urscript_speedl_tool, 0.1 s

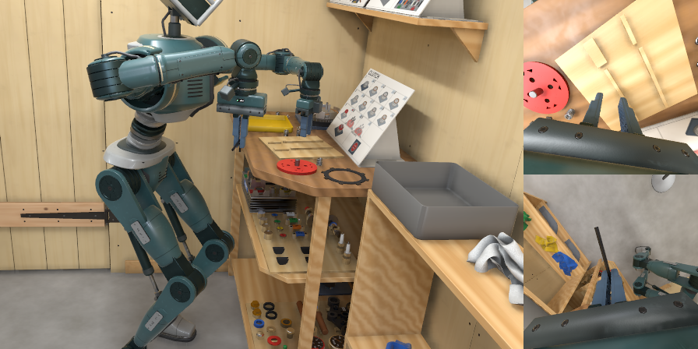R -27 362 1177, 0 100 0, -99 0 17, 4. L 187 471 1703, 1 100 2, 46 -2 89, 29. Base. Camera 1388, 3 35 94, 100 -7 0

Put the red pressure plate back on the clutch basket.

speedl(in_tool([0.000, 0.000, 0.000, 0.00, 0.00, 0.00]), a=5) # right
rq_move(254) # right
speedl(in_tool([-0.083, -0.249, 0.024, 0.02, 0.04, 0.28]), a=5) # left
rq_move(189) # left
set_base([0.000, 0.000, 0.00])
